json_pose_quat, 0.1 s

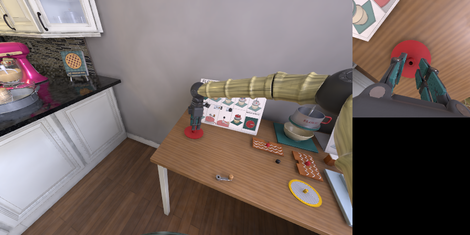R 759 173 885, 0 0 -100, -87 -49 0, 33. Base. Camera 131 34 1397, 75 32 -58, 39 -92 0
{"arm": {"position": [0.759, 0.173, 0.885], "rotation": [0.001, 0.864, -0.503, 0.001], "gripper": 0.033}, "base": [0.000, 0.000, 0.000]}

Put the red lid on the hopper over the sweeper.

{"arm": {"position": [0.757, 0.175, 0.867], "gripper": 0.048}}
